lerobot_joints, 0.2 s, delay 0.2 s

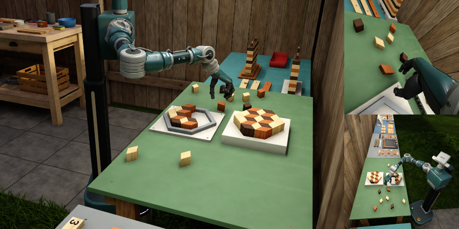R joints 65 75 -68 109 73 -58 20, 526 -299 89, -6 -1 -100, 96 26 -6, 49, tips 15 15 124, 24 79 126, 7 79 125, -10 40 66, -22 39 59. Torso joints 680. Base. Camera 298 -1746 650, 1 91 -41, 100 0 1
{"j1.pos": 65.3, "j2.pos": 75.1, "j3.pos": -68.0, "j4.pos": 108.7, "j5.pos": 72.6, "j6.pos": -58.3, "j7.pos": 20.2, "grip.pos": 51, "thumb_x.pos": 14.7, "thumb_y.pos": 15.3, "thumb_z.pos": 124.4, "index_x.pos": 24.1, "index_y.pos": 78.6, "index_z.pos": 125.6, "middle_x.pos": 6.6, "middle_y.pos": 79.1, "middle_z.pos": 125.1, "ring_x.pos": -9.7, "ring_y.pos": 40.3, "ring_z.pos": 66.1, "little_x.pos": -21.6, "little_y.pos": 38.6, "little_z.pos": 59.1, "t1.pos": 680.5, "forward.pos": 0.0, "left.pos": 0.0, "turn_left.pos": 0.0}

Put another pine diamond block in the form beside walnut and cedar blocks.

{"j1.pos": 68.2, "j2.pos": 51.1, "j3.pos": -72.5, "j4.pos": 107.3, "j5.pos": 42.6, "j6.pos": -81.9, "j7.pos": 71.6, "grip.pos": 51, "thumb_x.pos": 14.8, "thumb_y.pos": 15.0, "thumb_z.pos": 124.4, "index_x.pos": 24.1, "index_y.pos": 78.8, "index_z.pos": 125.6, "middle_x.pos": 6.5, "middle_y.pos": 79.2, "middle_z.pos": 125.0, "ring_x.pos": -9.8, "ring_y.pos": 40.3, "ring_z.pos": 66.2, "little_x.pos": -21.4, "little_y.pos": 38.6, "little_z.pos": 59.1, "t1.pos": 680.4, "forward.pos": 0.0, "left.pos": 0.0, "turn_left.pos": 0.0}
